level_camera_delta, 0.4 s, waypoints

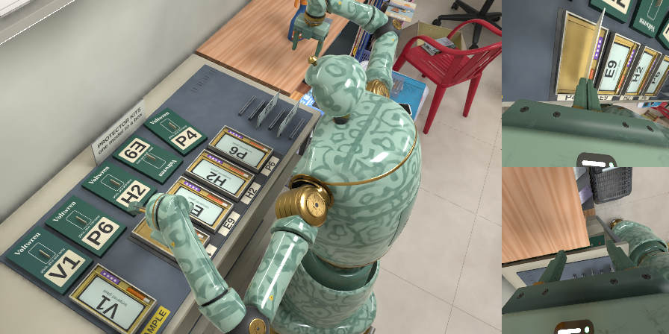R 293 925 1268, 0 100 0, 87 0 -49, 75. L -87 964 552, 1 93 37, 46 -33 82, 0. Base. Camera 1898, 8 78 62, 99 -11 0

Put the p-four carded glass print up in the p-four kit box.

R500500500 L506508504500500500499 B500500500
